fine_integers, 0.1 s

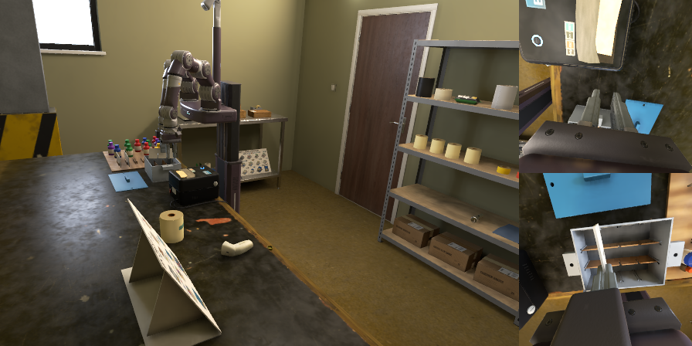R 342 162 1046, 11 0 -99, 6 -100 0, 2. L 358 396 1081, 0 0 -100, 100 -1 0, 22. Base. Camera 833 2115 1622, -48 -81 -33, -87 49 5
34152,16167,104613,-31343,-907,-1807,172,35786,39649,108138,-22334,-22050,-4,2227,0,0,0

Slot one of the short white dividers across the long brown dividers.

33647,17545,104721,-31321,194,-1804,0,35799,39628,108135,-22329,-22045,1,2227,-3,2,1
